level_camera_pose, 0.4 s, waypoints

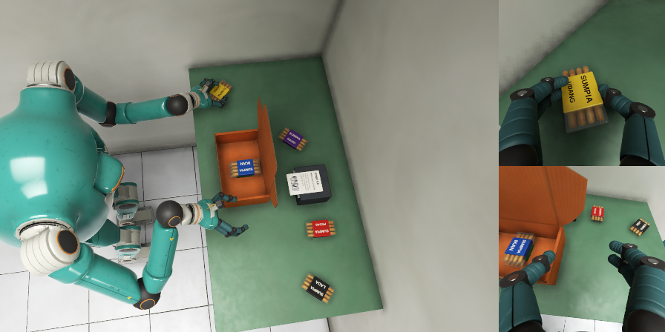R 21 1154 267, 78 61 15, 28 -12 -95, 81, tips 0 -50 146, 12 48 147, -12 48 147. L -50 1293 781, 57 57 59, 64 14 -76, 47, tips 0 32 145, 12 -27 145, -12 -36 147. Base. Camera 2116, 5 94 35, 100 -5 0
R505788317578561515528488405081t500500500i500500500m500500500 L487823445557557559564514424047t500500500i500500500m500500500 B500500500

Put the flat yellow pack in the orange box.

L486815443559557558562514423032t500492498i500501500m500512498
